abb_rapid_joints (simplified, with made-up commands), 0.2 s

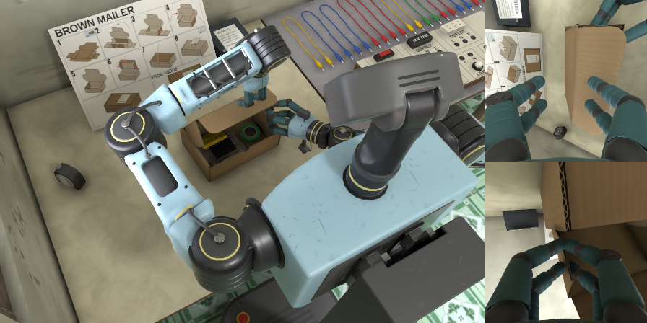R joints -3 50 -46 122 -49 -30 0, 466 -115 116, 89 39 -22, -38 92 11, 0, tips 18 -7 128, 19 3 127, -19 6 129, -19 -7 129. L joints 85 13 -79 101 62 -100 87, 475 -23 260, 40 3 -91, -91 -7 -40, 54, tips 18 35 131, 19 -35 131, -19 -35 131, -19 35 131. Torso joints 758. Base. Camera -136 338 1098, 43 -27 -86, -48 -88 3
T_ROB_R: MoveAbsJ [-2.6,49.7,-45.9,122.4,-48.5,-30.3,0.5], v10, fine, tool0;
T_ROB_R: g_MoveTo 0.0;
T_ROB_R: Set_thumb [18.1,-6.7,128.5];
T_ROB_R: Set_index [18.6,3.4,127.1];
T_ROB_R: Set_middle [-18.6,6.4,129.1];
T_ROB_R: Set_ring [-18.6,-7.1,128.7];
T_ROB_L: MoveAbsJ [84.7,12.6,-78.9,101.0,62.4,-100.5,87.4], v10, fine, tool0;
T_ROB_L: g_MoveTo 53.9;
T_ROB_L: Set_thumb [18.3,35.0,130.7];
T_ROB_L: Set_index [18.6,-35.1,130.8];
T_ROB_L: Set_middle [-18.6,-35.1,131.1];
T_ROB_L: Set_ring [-18.6,35.0,131.0];
Set_torso [758.2];
Set_base [0.0,0.0,0.0];

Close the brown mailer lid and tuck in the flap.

T_ROB_R: MoveAbsJ [-2.6,49.7,-45.9,122.3,-48.5,-30.1,0.5], v10, fine, tool0;
T_ROB_R: Set_thumb [18.1,10.3,118.5];
T_ROB_R: Set_index [18.6,-20.6,111.1];
T_ROB_R: Set_middle [-18.6,-21.6,109.1];
T_ROB_R: Set_ring [-18.6,20.9,109.7];
T_ROB_L: MoveAbsJ [83.4,12.3,-78.2,98.3,64.9,-100.2,85.5], v60, fine, tool0;
T_ROB_L: g_MoveTo 44.0;
T_ROB_L: Set_thumb [18.3,30.0,130.7];
T_ROB_L: Set_index [18.6,-27.1,129.8];
T_ROB_L: Set_middle [-18.6,-27.1,130.1];
T_ROB_L: Set_ring [-18.6,27.0,130.0];
